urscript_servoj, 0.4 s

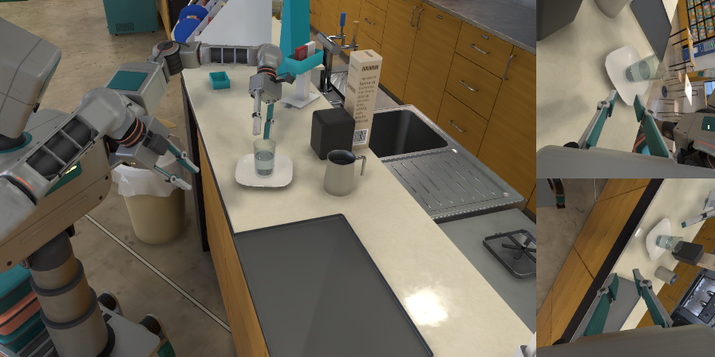R joints 120 7 -78 99 -102 82 -105, 412 170 175, 25 53 -81, -10 85 52, 33. L joints 47 111 -47 87 -59 105 -65, 379 584 77, 32 -71 -63, -35 -71 61, 38. Torso joints 328. Camera 987 -488 785, -39 71 -59, 87 48 1
servoj([2.0879, 0.1142, -1.3657, 1.7221, -1.7738, 1.4246, -1.8373]) # right
rq_move(197) # right
servoj([0.8277, 1.9332, -0.8282, 1.5241, -1.0229, 1.8254, -1.1287]) # left
rq_move(187) # left
set_torso([0.328])

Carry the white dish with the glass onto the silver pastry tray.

servoj([1.8882, 0.1093, -1.3883, 1.8334, -1.9708, 1.1577, -1.5989]) # right
rq_move(230) # right
servoj([0.9529, 2.0783, -1.0794, 1.6616, -0.7190, 1.5819, -0.9046]) # left
rq_move(217) # left
